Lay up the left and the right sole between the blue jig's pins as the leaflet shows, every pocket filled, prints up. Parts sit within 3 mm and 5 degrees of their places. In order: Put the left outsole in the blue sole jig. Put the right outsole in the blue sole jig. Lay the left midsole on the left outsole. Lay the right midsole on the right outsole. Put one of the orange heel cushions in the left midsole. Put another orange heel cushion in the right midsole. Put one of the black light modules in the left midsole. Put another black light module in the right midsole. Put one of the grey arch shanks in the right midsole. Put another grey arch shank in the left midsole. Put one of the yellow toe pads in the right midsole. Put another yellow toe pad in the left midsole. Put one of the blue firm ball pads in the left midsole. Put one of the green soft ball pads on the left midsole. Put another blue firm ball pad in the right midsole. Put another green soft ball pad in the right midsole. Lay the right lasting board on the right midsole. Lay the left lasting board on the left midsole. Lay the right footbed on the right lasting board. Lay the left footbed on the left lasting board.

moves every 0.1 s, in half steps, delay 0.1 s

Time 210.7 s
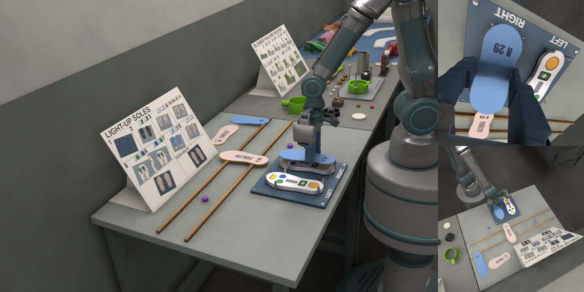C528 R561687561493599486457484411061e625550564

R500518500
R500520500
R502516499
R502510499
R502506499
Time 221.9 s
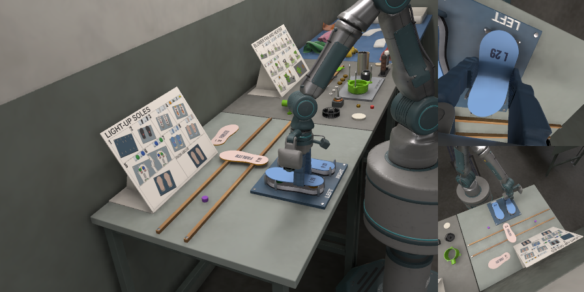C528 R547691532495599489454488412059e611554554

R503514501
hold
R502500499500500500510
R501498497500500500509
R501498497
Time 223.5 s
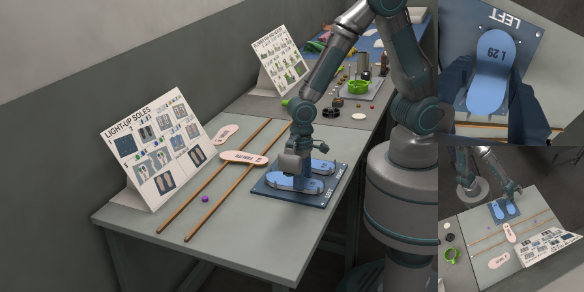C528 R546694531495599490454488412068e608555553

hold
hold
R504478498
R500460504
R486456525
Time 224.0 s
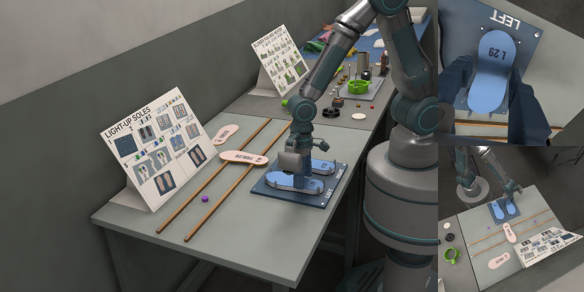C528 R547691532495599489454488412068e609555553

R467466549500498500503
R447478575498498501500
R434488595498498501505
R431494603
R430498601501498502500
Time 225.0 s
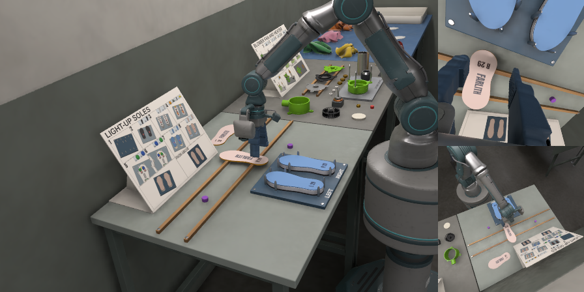C528 R514685577495599486458485411073e594562571

R462528555
R480528529
R494524511
R501512502501500502500
hold
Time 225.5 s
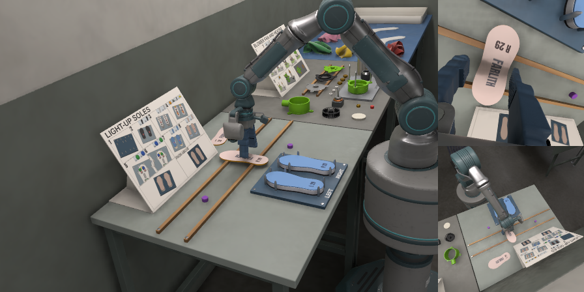C528 R507692588494599486458485410073e584570578

hold
hold
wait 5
R502504499
R500512500
R500518500
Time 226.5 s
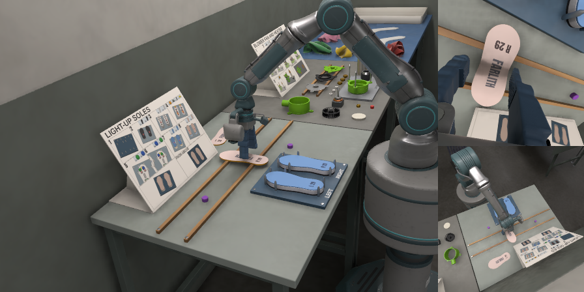C528 R507694587494599486458485410073e584570578

R503518501
R504514500
R502508499
R502504499
hold
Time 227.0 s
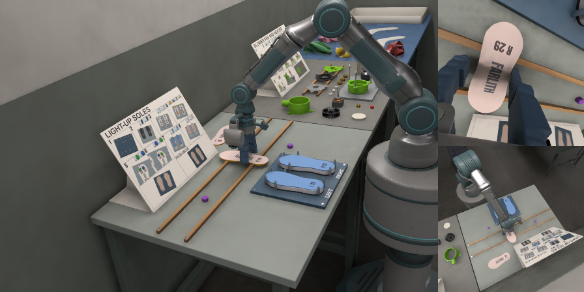C528 R506698587494599486458485410073e581572579

hold
R503496501498500501484
hold
hold
R502498499
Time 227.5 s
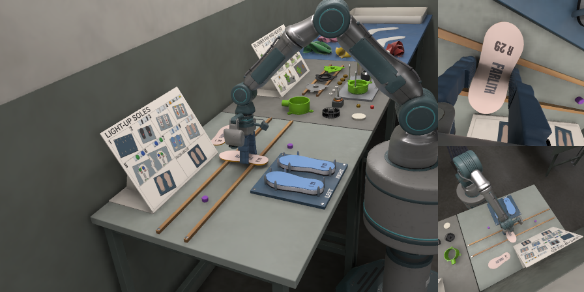C528 R507698588494599485458484410062e581573579

hold
R502498499500500500494
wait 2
R503472501
R506444499
R524432489
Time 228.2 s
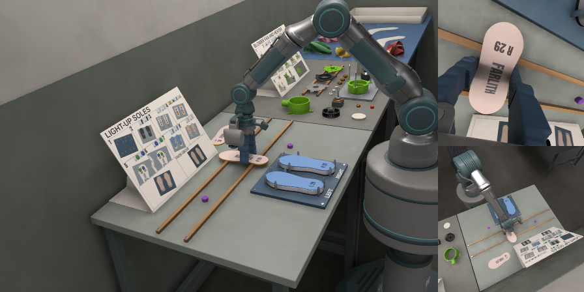C528 R506695588494599486458484410062e584570578

R549440477
R582456462
R607472451
R619486443
R621496442
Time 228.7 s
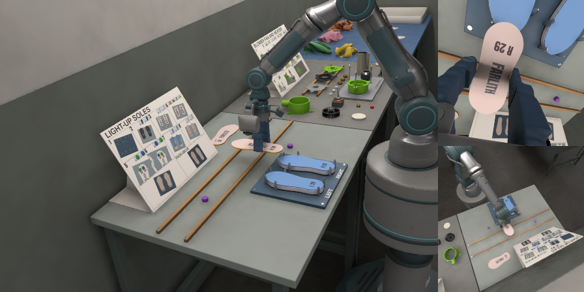C528 R523683580493599486459484410062e600559573

R620500445
R614502447500498500500
R600506454
R581510461499500498500
R551514477
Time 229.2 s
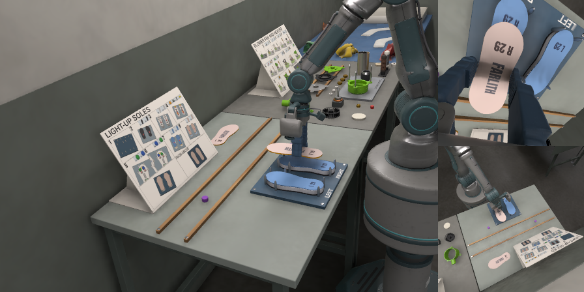C528 R553684565492599487459485410062e622550566

R527516488
R511510495
hold
hold
hold
hold
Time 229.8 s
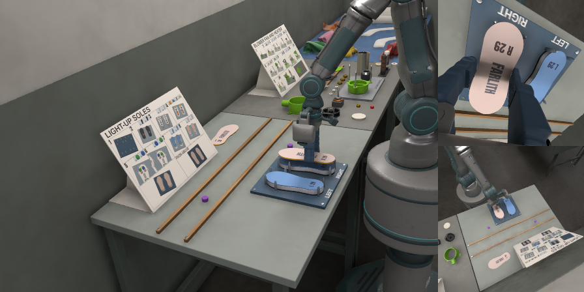C528 R560687562494599486459485410062e625550565

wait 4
R503504497500502500500
R502512495502504499500
R502516495
R502518499500502500500
R503516501
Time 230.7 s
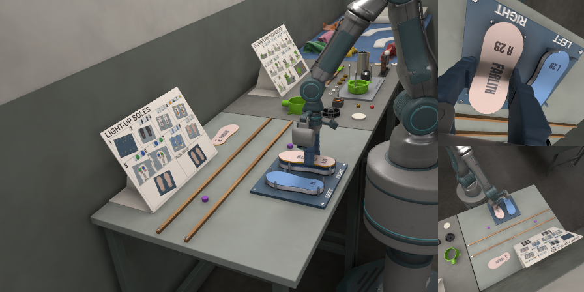C528 R560690561494599487457486411062e622550564

R503512501
R502504499
R501500497500500500510
hold
R501498497
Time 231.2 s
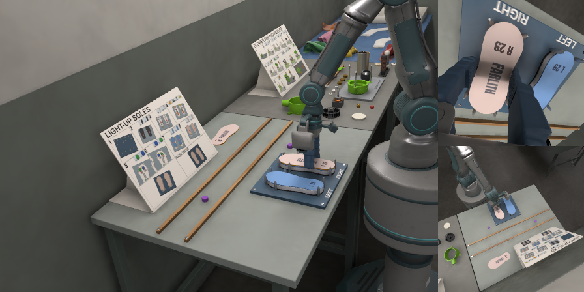C528 R560692561494599487456485411063e619551565

R501496497
R501496497
hold
hold
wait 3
R503478501
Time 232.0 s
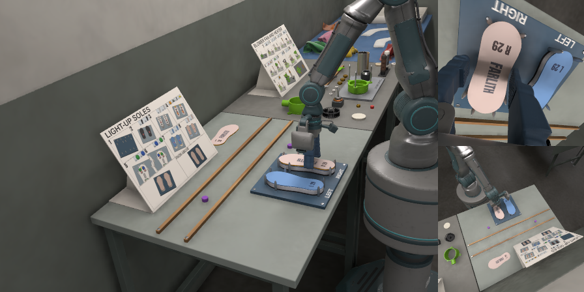C528 R560692560494599487456485411072e619551565

R500460504500498500500
R484462526500486500500
R462476551501472497497
R441488576500458496500
R428494590502450495496
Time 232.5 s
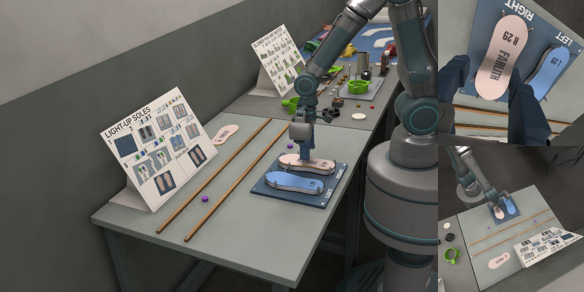C528 R556686566496599486466485407072e621551566

R426496596503448495500
R426496596503448495500
R425498598504446496500
R426498597506446496500
R425498596507446497500
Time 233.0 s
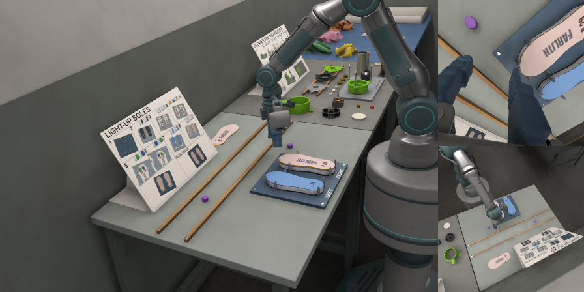C528 R535685592507599487514486402068e600560577

R425496596507446498500
R425498598505448498500
R425498597505448498500
R424498596508446498500
R424498595508446499500
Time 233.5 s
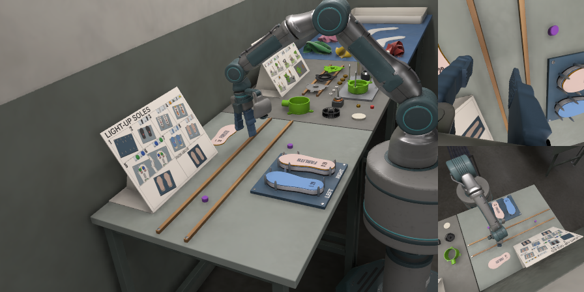C528 R514685618515599496560487421068e582575589

R426506592508448500500
R432514587508452501500
R446528569506462501500
R461536548505472501500
R478534524505484502500
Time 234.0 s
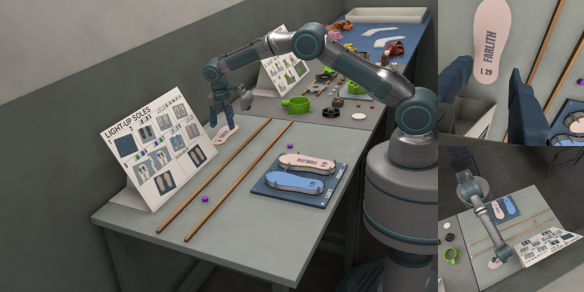C528 R495688642516599507588489455068e568596599

R492526508
R498512501
R502502499501500502500
R501498497
hold
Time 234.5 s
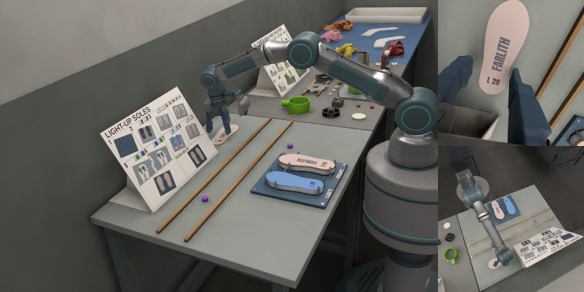C528 R492695646515598510592491461068e565601601

hold
hold
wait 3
R504500500
R504504500
R503508501
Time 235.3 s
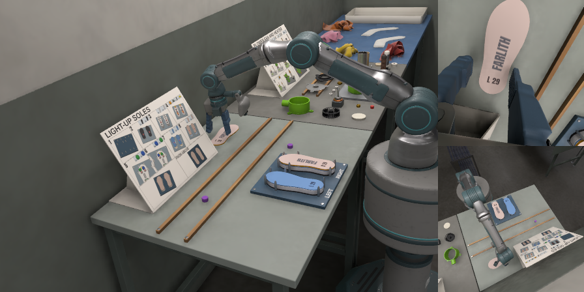C528 R492695645514598510592491461068e565601600

R503508501498500501500
R503508501
R503506501
R502506499
R504506498
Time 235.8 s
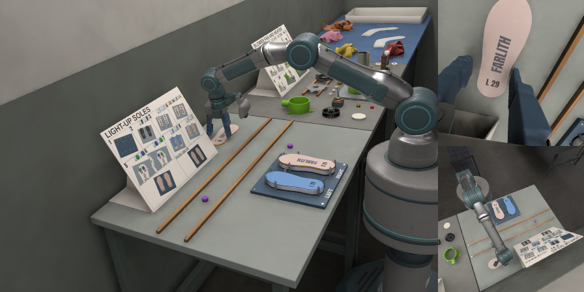C528 R492698646514599509592491461068e564603601

R504506498
R503506501
R503506501
R502506499
R504504498
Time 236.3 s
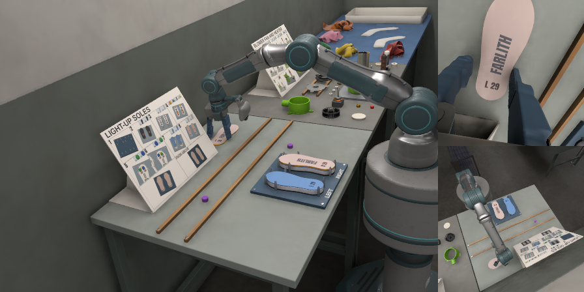C528 R492700646514599509592491461068e564604601

R504504498
R504498500
hold
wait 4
R503498501500500500481
hold
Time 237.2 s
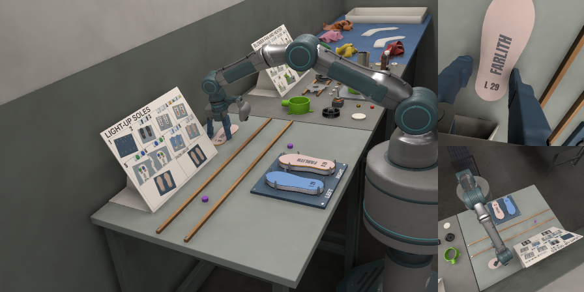C528 R492701646514599509592491461067e564604601

hold
hold
hold
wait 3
R504470498
R505444496500498500500
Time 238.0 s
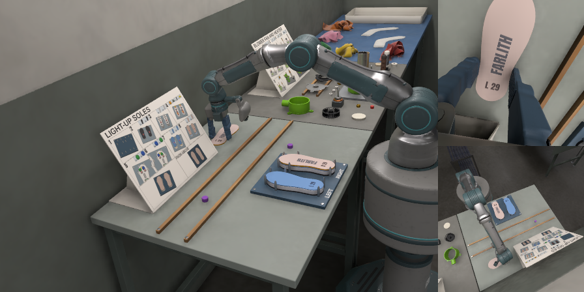C528 R492701646514599509592491461058e564604601

R512426482500492500500
R524428464500486500500
R545440432500472500500
R562460404499460498500
R572478389501454498500
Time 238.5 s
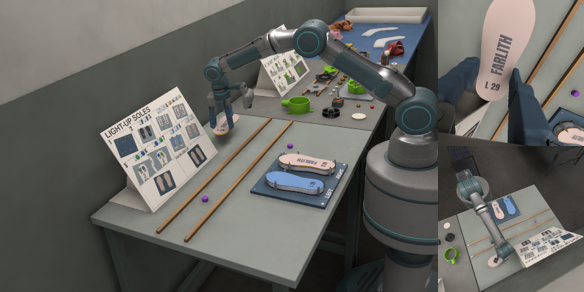C528 R497685638512599511596491473058e571588595

R573492387500452498500
R572498385498452498500
R573498386498452498500
R573496387500452498500
R573496386498452500500
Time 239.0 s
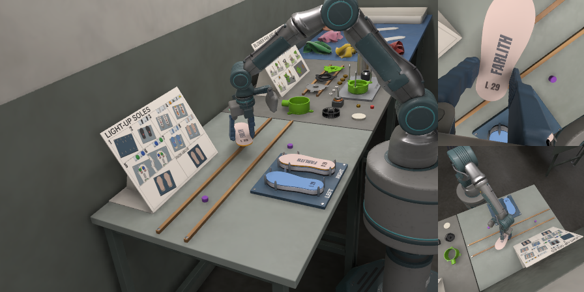C528 R516683607507598516598491517058e589566577

R573498386498452499500
R571498386498452499500
R571498386499452497500
R572498387498452499500
R571500385498454499500
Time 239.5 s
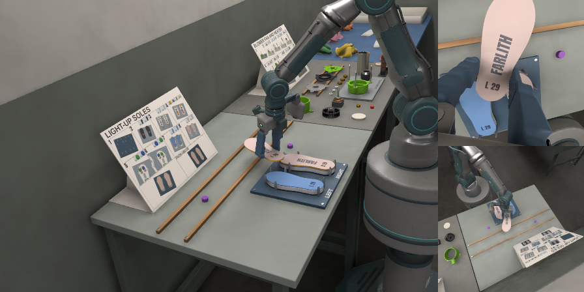C528 R536683576499598518580490559058e607555563

R570500390497456497500
R560504405496460498500
R548508424497468500500
R531512449497478499500
R515514470497488499500
